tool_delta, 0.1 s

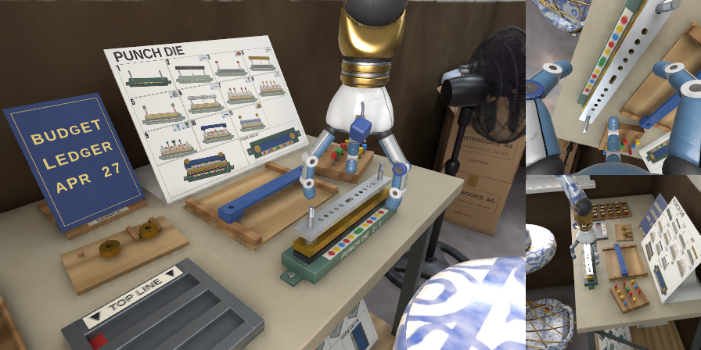R 127 237 441, -1 100 0, -71 -1 70, 113, tips 0 -65 146, 55 32 146, -56 32 146. Base. Camera 1126, -1 44 90, 100 2 0

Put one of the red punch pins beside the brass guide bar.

R484509489500500500482t500506500i489494500m511494500 B500500500
